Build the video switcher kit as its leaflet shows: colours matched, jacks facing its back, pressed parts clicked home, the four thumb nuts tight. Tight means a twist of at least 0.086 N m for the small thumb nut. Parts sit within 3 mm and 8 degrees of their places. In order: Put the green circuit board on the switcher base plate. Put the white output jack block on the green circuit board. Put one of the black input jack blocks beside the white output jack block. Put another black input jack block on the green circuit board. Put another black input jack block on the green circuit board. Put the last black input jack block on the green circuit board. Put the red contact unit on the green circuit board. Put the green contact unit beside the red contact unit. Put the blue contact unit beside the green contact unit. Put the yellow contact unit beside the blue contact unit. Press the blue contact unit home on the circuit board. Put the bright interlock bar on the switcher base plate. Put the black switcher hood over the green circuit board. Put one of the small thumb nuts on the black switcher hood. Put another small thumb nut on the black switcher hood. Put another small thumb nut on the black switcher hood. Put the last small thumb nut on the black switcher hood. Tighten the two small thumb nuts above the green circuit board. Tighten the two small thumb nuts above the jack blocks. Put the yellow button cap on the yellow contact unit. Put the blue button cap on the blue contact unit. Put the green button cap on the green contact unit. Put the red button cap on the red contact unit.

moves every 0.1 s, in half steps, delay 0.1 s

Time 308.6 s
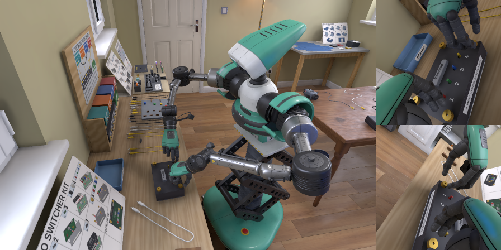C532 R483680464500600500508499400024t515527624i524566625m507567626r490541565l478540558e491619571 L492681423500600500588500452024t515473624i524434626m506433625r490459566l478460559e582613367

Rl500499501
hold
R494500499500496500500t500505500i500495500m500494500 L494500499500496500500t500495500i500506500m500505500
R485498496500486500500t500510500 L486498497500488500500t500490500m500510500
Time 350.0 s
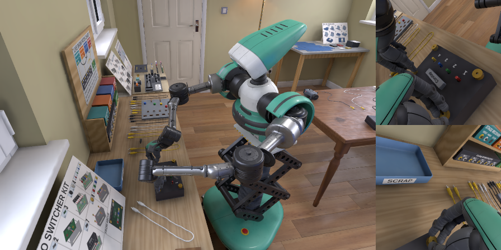C532 R460683458500600500426500567004t515537624i523557626m506555624r490540566l479539559e488625525 L469683417499600500488500401005t514463625i524443626m506444626r490460566l479461559e544624389

R501490502500432500500e485464556 L503492501499432498500
R502494503500404500500e485468581 L506498501499404498500m501497501
R502494503500398500500m500498498 L504496502501396502500m500509496
R502496503498402501500m500496497 L504496502501400502500m500512495
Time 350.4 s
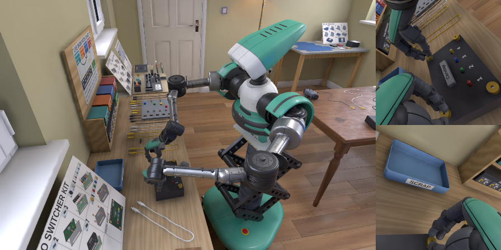C532 R460682459501600500403501524007t515537624i524557626m507561628r490540566l479539559e486620535 L469682417501600499538499407010t514463625i523444626m507432630r490460566l479461559e554623380

R499500503498408501500 L502498503503410501500t501500500i501499500m499509496e550468468
R499500503498416501500m500498499 L502500503504418502500
R498498501498422501500 L502500503501422502500
R498498501498426501500 L502500503501426502500e505466497
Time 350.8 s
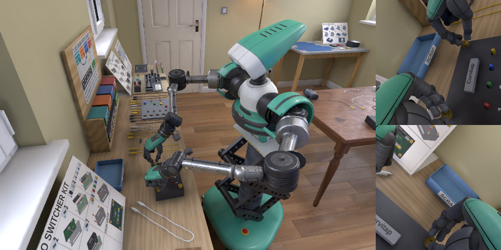C532 R460682459500600500411501454005t515537624i524557626m507557625r490540566l479539559e486618555 L470682417501600499589499455005t515463625i524443626m506443626r490460566l479461559e566616372

R498498501498426501500 L501498504503426501500
R498500504500426500500 L499500503502426499500
R497498502499426498500 L497500502500424500500
R497498502499424498500 L497500502500422500500e466500518
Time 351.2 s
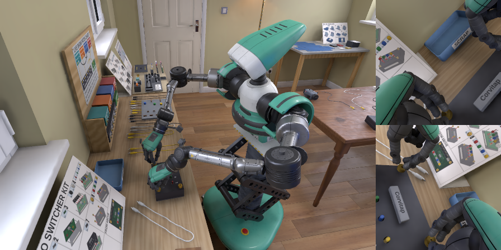C532 R460682459501600501448501415004t515537624i524557626m506557625r490540566l479539559e488617562 L470682418500600500600500507005t515463625i524443626m506443626r490460566l479461559e564613373

R496498501498422501500 L498498501500422500500
R496500501498420501500 L498498501500420500500
R496500501500420500500 L498500501500416500500e442506540
R496498501499416498500e495544457 L497502502499412498500
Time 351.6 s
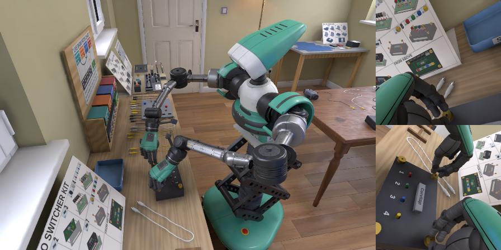C532 R459681460500600501502501400004t515537624i524557626m506557625r490540566l479539559e488620560 L469682418499600501580500560005t515463625i524443626m506443626r490460566l479461559e554613379

R497498499499404498500 L497500502501402497500
R499502498500392500500 L497500502501392497500
R499502496498386501500 L498500501501386497500e433522578
R501502497500396500500 L501504502501396497500
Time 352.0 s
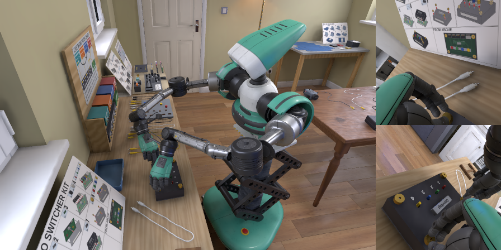C532 R459681459501600500562500422004t515537624i524557626m506557625r490540566l479539559e486626548 L468681418499600500527500596005t515463625i524443626m506443626r490460566l479461559e544616389

R500510500501448502500 L502514503501448497500
R500518500503510501500 L504524502501510497500
R499516503503564501500e497506573 L503518501499564498500
R498512504503596501500e499498608 L504514502499596498500
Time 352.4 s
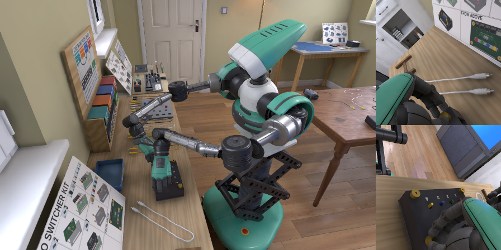C532 R459683459501600499573499431004t515537624i524557626m506555624r490540566l479539559e487627539 L468683418499600500513500599004t516463624i524443626m506445624r490460566l479461559e539619394

R498510504503608501500e507494612 L506512501499608498500t499500500
R498510504500608500500m500501502e510484595 L504512499499608498500m501497503
R498510504500598500500e510474571 L506512498501598497500t497501500m501496503
R498512504500584500500e505470543 L506512498501586497500m501495503
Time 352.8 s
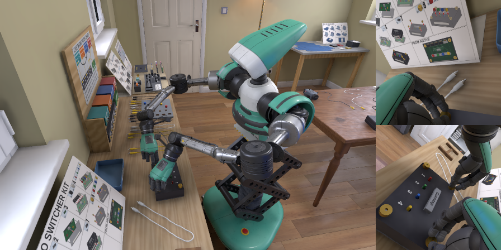C532 R460683459500600500507500400005t515537624i524557626m507557625r490540566l479539559e488624559 L469683418499600500577501564002t516462624i524443626m506446624r490460566l479461559e552615381

R498512504502578499500e503466525 L503512498499578498500t497502500
R496512505502578499500e499470513 L502512496499578498500t499501500m500494503
R496514505502580499500e498482501 L502512496501578497500t501500500m500493504
R498508501500578500500m499497500e496496488 L503512498501578497500i499501499m500492504
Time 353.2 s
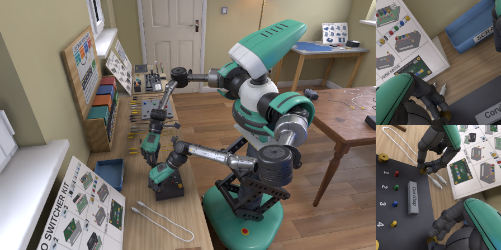C532 R460684459501600500459500409005t515537624i524557626m507559627r490540566l479539559e488618562 L469684418500600499598500519004t514464624i524443626m506447623r490460566l479461559e560613376

R500506500500578500500e495504479 L505512497502578499500m501491505
R498506501500576500500m499495499 L502512496500576500500i499502499m501491505
R497508499500576500500t502499501m500494498 L501514494499574498500m501491505
R499508498500576500500 L499514496499574498500i500503500
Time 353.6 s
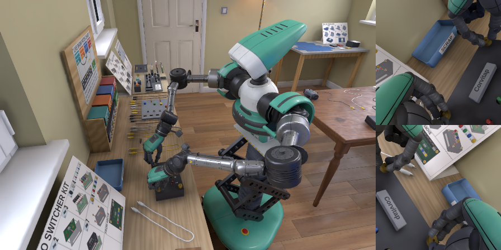C532 R460684459501600499413500450005t514537624i524556626m506558627r490540566l479539559e487620556 L469684418500600499591500459004t515463624i523442625m506446624r490460566l479461559e565613373

R499506498503576501500m500495498e491508438 L499514496501576497500m501490505
R501506497503578501500t503501500m500495497 L501514494501578497500
R499508498502588499500i500501500e498512419 L501514497501588497500m501490505e456536528
R499508498502600499500t504502500m500494497e504518407 L501516497499600498500i499503499m501490505e437530546
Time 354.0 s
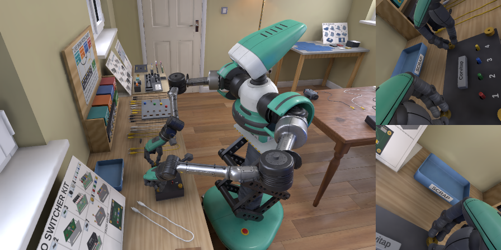C532 R460683459501600499400501506007t513535625i524556625m506558626r490540566l479539559e486622543 L469683417500600499554499416005t515463624i524442626m506444625r490460566l479461559e559619376

R499508496502608499500t504503500m500494497e511524400 L499516498499610498500e417526567
R499508496502612499500t504504499e517514398 L499516498501612497500e407520586
R501498497503570501500t503505499e511494434 L500506500501572497500i499504498m501490505
R501486497501508502500t504506498m499494497 L503492501501510497500
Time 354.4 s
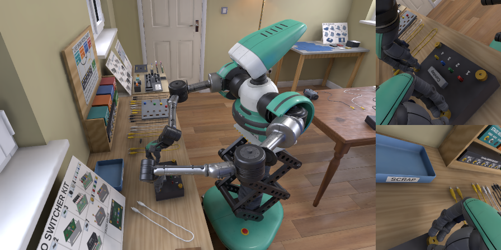C532 R460683459501600500426501568008t514534625i524557625m507558626r490540566l479539559e488624525 L468683417499600500489500401004t515463624i524443626m506445625r490460566l479461559e544622390

R499484498499450503500 L506490498499452498500m501489505
R502488499499412503500t502505499e485472573 L507492500500412500500i500502499e576486430
R503492501499396503500t499500500m500498499e489480590 L506496501503396501500i501498501m500496501e584478432
R502498503500398500500t498498501m500503502e496488595 L502498503504396502500m499501499
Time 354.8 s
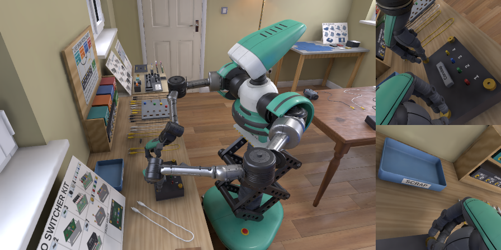C532 R460682458501600500405501530000t518540624i524557625m506552623r490540566l479539559e486620533 L469682417501600499531498405008t515463624i523446624m507435630r490460566l479461559e552621382

R501500504500406500500t497497500m501504502 L501500504502404503500m499508497e555456464
R498500504498418501500t498498500 L501498504501418502500m499508496
R498498501497426502500t499499500m500502501 L502496503503428501500m500506497
R498498501498430501500 L502500503503430501500e504458499
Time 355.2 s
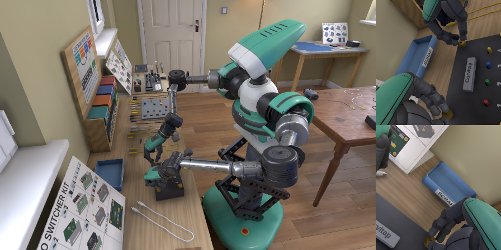C532 R460681459500600501408501460004t515537624i524557625m507556625r490540566l479539559e486618553 L470682417501600499586499449005t515463624i524444625m506442626r490460566l479461559e564611373

R499498503498432501500 L501500504501432502500e496456505
R498500504497434499500 L501500504501434502500
R497500502499434498500e507488527 L499498503500432500500
R498500501500430500500 L498498501500428500500
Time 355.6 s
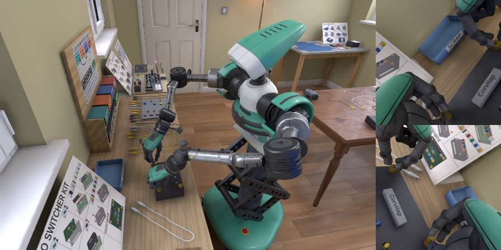C532 R460682459501600501438501421005t515537624i524557625m506557625r490540566l479539559e488617561 L470682418501600500600499495005t515463624i524444625m506443625r490460566l479461559e563605374

R497498499498426501500 L497498502501424502500e468498520
R495500503499424498500 L498500501500422500500
R494498502499422498500 L497498502500420500500
R497500499498418501500e496544473 L498502504500416500500e442504543
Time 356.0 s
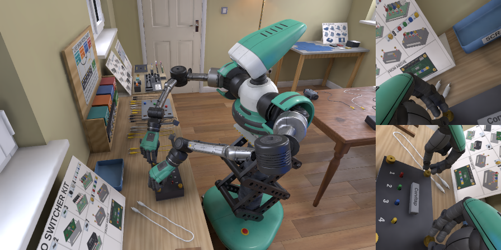C532 R459681460501600501489501401005t515537624i524557625m506557625r490540566l479539559e488618561 L469681418499600500587500549005t515463624i524444625m506443625r490460566l479461559e555605379

R496500498498412501500 L498502501501412497500
R497502499500402500500 L498500501501402497500
R497500499500392500500 L497500502501392497500e431522569
R499500498500386500500 L497500502501386497500
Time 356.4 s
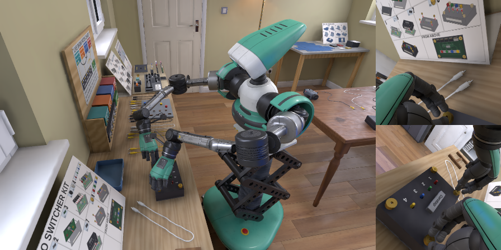C532 R459681459500600500556500417005t515537624i524557625m506557625r490540566l479539559e486625547 L469682418499600500535500594005t515463624i524444625m506443625r490460566l479461559e542608391

R501500497500396500500 L499500503501394497500e447528571
R502498499500436500500 L502500503501436497500
L502500503499476498500
R499498503504496502500
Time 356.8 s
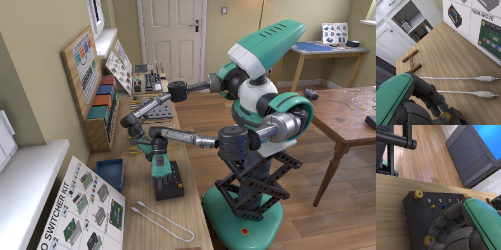C532 R459681459501600499588498453005t515537624i524557625m506557625r490540566l479539559e487626531 L468681418500600500486500599005t515463624i524444625m506443625r490460566l479461559e535611401

hold
hold
L500512500502518499500
L500522500500538500500
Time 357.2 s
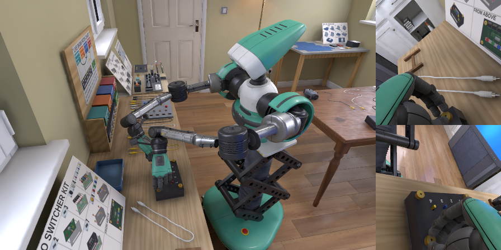C532 R459681459501600500588499453005t515537624i524557625m506557625r490540566l479539559e487625530 L468682419500600500491500600005t515463624i524444625m506443625r490460566l479461559e535612400

L502518499500568500500e529484458
L503510501500596500500e547476438
L504510499500610500500t499500500m500497503e560476429
L504508499500612500500e567480432
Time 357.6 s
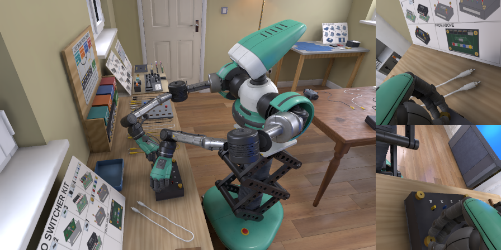C532 R459681459500600500588500453005t515537624i524557625m506557625r490540566l479539559e487625530 L468684419500600499550501587002t516463624i524444625m506447623r490460566l479461559e544607389

L506508498499612498500m500494504e574488434
L506510498499612498500t498500500m501493504e572494443
L507510495500608500500t498500500m501492504e565498453
L507510495502604499500m501491505e550490468
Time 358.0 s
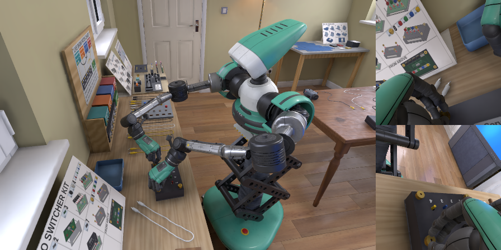C532 R459681459500600500588500453005t515537624i524557625m506557625r490540566l479539559e487625530 L469684419500600499597500524002t515463624i524443625m506448623r490460566l479461559e558605378

L504510495502590499500m501490505e532484483
L501510494500574500500i499501500m501489506
L501510494500564500500t501500500
L499510496500562500500m501487506e508540490
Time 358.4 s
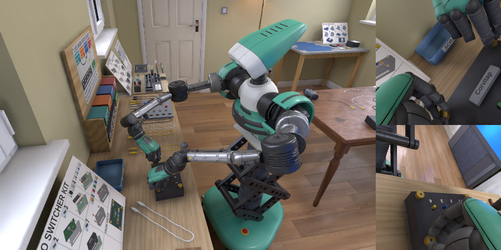C532 R459681459500600500588500453005t515537624i524557625m506557625r490540566l479539559e487625530 L469684418500600499596500473003t514463624i524442626m506448623r490460566l479461559e562602375

L498510494500564500500i499503499m501487506e505572489
L498510494501568497500m501486506e498574497
R499500498 L499508496502562499500i500503499m501485507
L501500497502526499500i500504499
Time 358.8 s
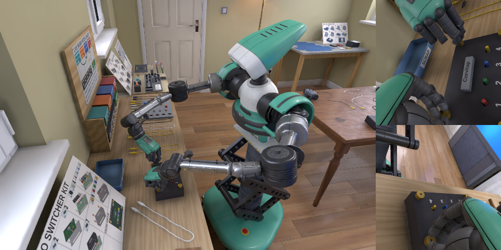C532 R459681459500600500588500453005t515537624i524557625m506557625r490540566l479539559e487625530 L469683418500600500570500429004t515463624i524442626m506446624r490460566l479461559e562615374

L500490500502484499500m501485506
L501492502500454500500e511458495
L502496503500440500500i500501499e511444498
L502496503500436500500i500498500m499507497
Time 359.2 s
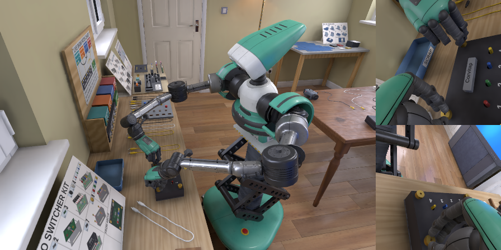C532 R459681459500600500588500453005t515537624i524557625m506557625r490540566l479539559e487625530 L469682417500600499586500449009t515463624i524446625m507431630r490460566l479461559e563608374

L501498504502436499500m499511495e492454510
L499500503502434499500m499510496
L499500503500432500500m500505498
L499498503501424502500e477498513
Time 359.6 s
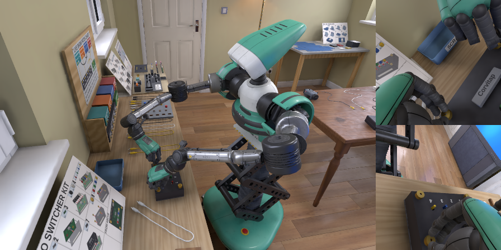C532 R459681459500600500588500453005t515537624i524557625m506557625r490540566l479539559e487625530 L470682418501600500599499488005t515463624i524444625m506442626r490460566l479461559e562602375

L498498504501408502500
L497498502500396500500e442500540
L495498503500390500500
L498498504500388500500e425508564
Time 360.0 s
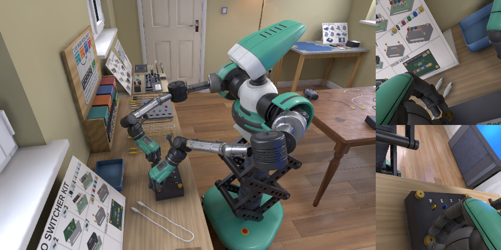C532 R459681459500600500588500453005t515537624i524557625m506557625r490540566l479539559e487625530 L469682418499600501579500561005t515463624i524444625m506443625r490460566l479461559e551602383

L499502503501386497500
L497500502501386497500e430520575
L498500504501388497500
L501498504501406497500
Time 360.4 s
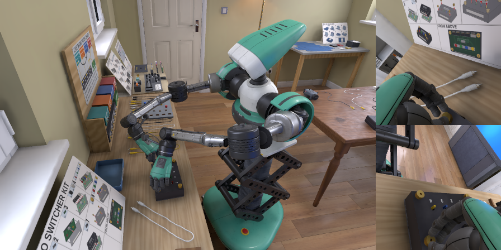C532 R459681459501600500588500453005t515537624i524557625m506557625r490540566l479539559e487625530 L468682418499600500510500599005t515463624i524444625m506443625r490460566l479461559e537606397

L502500503501446497500
hold
hold
L503500501
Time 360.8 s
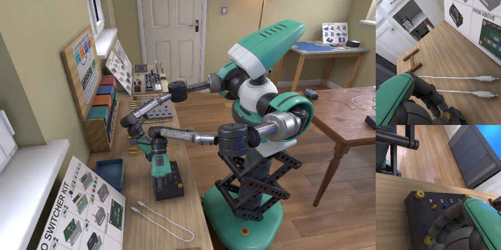C532 R459681459500600500588500453005t515537624i524557625m506557625r490540566l479539559e487625530 L468682419500600500486500599005t515463624i524444625m506443625r490460566l479461559e534609401

Rt500495500i500504500m500505500 Lt500505500i500495500m500495500
Rt500490500i500509500m500510500 Lt500510500i500490500m500490500
Lm500491500
hold
hold
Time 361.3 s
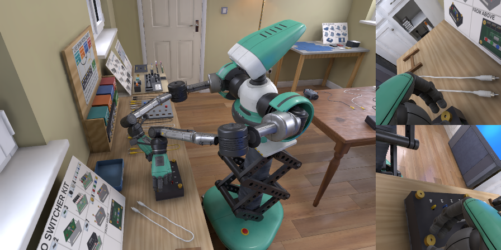C532 R459681459500600500588500453022t515528624i524565625m506566625r490540566l479539559e487625530 L468682419500600500487500599022t515472624i524435625m506434625r490460566l479461559e534609401

hold
R500502500 L500502500
R501510502 L500510500
R501518502 L500518500
R501520502 L500520500
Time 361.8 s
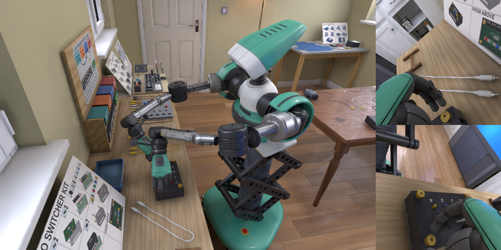C532 R459683459500600500588500453024t515527624i524566625m506567625r490540566l479539559e487626530 L468683419500600500487500599024t515473624i524434625m506433625r490460566l479461559e534610402

R500516500 L500514500
R500508500
hold
hold
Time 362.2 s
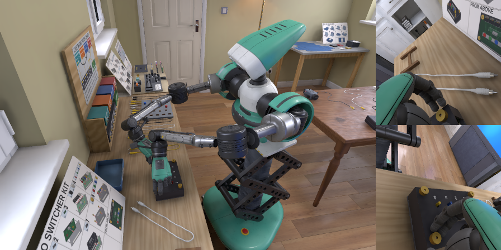C532 R459685459501600500588500453024t515527624i524566625m506566625r490540566l479539559e487627530 L468686419500600500487500599024t515473624i524434625m506433625r490460566l479461559e534611402

hold
hold
R503498501 L501498502
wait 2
L500498500
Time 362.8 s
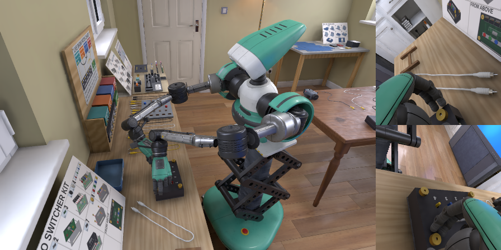C532 R459685459500600500588500453024t515527624i524566625m506566625r490540566l479539559e487627530 L468685419500600500487500599024t515473624i524434625m506433625r490460566l479461559e534611402

hold
Rt500502500i500498500m500498500 Lt500498500m500502500
Rt500505500i500495500m500495500 Lt500495500i500504500m500505500
Rt500505500i500495500m500495500 Lm500505500
Rt500505500i500494500m500495500 Lt500496500i500504500m500505500
Rt500504500i500494500m500494500 Lt500496500i500504500m500505500
